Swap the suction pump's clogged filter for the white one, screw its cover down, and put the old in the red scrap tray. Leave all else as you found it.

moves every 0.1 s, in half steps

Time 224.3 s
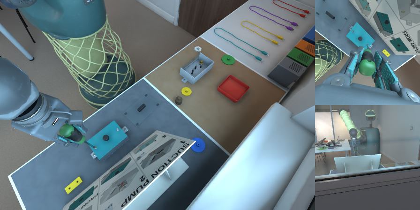C562 R442605281501600501465501406031e358485341

R500512500
R500514500500504500500
R499508502500528500500
R499502502500554500500
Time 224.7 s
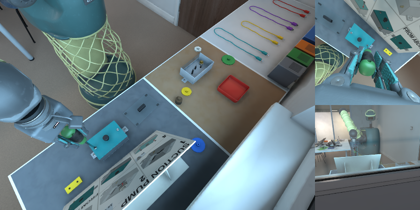C562 R442607281501600501452501412031e360485341

R499502502499580502500e550472535
R499504502499596502500
R499504502499602502500
R499504502499604502500
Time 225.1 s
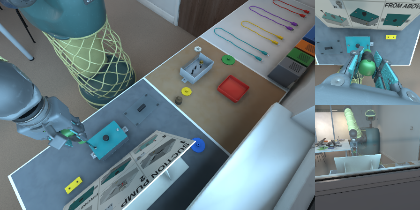C562 R442607281502600500406502465031e372479350

R499504502501604502500
R499504502501604502500e586486548
R499504502501604504500
R501506502501604504500
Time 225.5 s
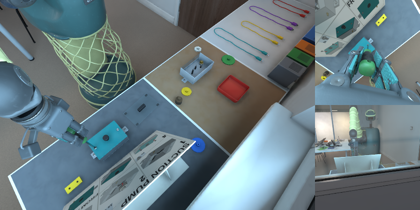C562 R442607281502600500409502541031e388475360

R501506502501604504500e594502550
R499506502501604504500
R498506501501604504500
R499506502501604504500
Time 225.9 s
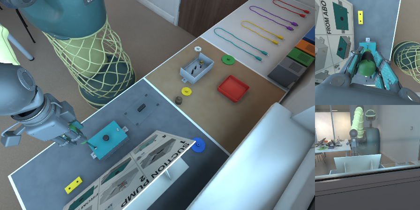C562 R442606281501600499464502593031e406475371

R501506504501604502500e590524541
R499508502501602502500
R498508501501578502500
R499508502501552502500
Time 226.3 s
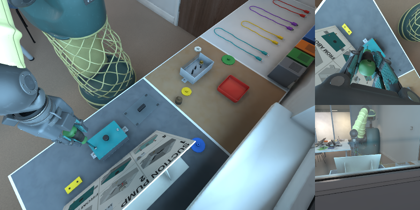C562 R442606282500600499525501597031e422480379

R500500500500490500500
hold
hold
hold
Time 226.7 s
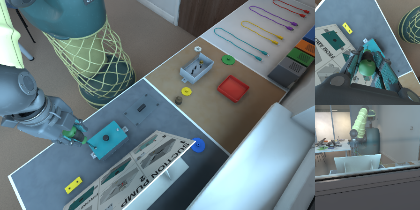C562 R442606281500600499517501598031e421479378

hold
R500492500
R499482502502500499500
R497466510
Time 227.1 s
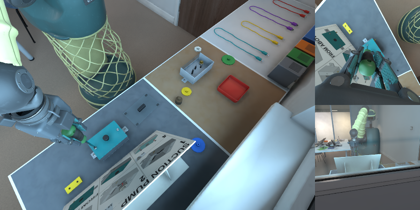C562 R442604282500600500517500598031e421479379

R494458519
R489464538
R483474551
R484488547
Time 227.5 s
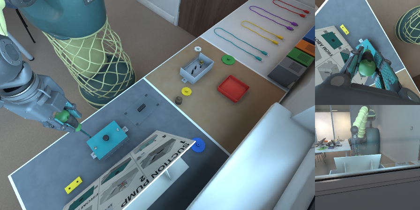C562 R439597290501600499517501598031e418474388

R490496535
R495500517
hold
hold
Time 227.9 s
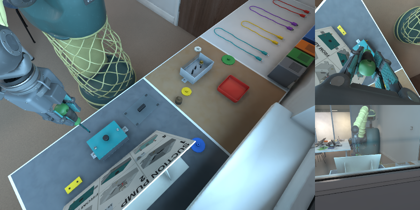C562 R438597293500600500517500598031e418472391

hold
B500500501
B500500508
B500500522
R503500503 B500500538
